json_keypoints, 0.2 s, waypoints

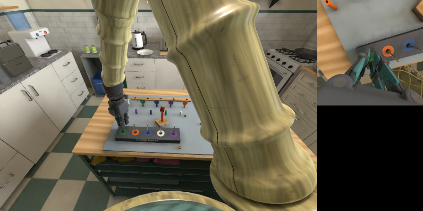R 636 -33 105, -1 0 -100, -85 -52 1, 13. Base. Head -23 41. Camera 128 -32 635, 70 -29 -66, -38 -92 0
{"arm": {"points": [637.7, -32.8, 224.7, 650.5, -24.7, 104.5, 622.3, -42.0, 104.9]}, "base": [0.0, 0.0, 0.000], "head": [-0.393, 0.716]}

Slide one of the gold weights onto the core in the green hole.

{"arm": {"points": [636.7, -32.6, 202.5, 644.2, -27.9, 82.4, 627.1, -38.4, 82.6]}}
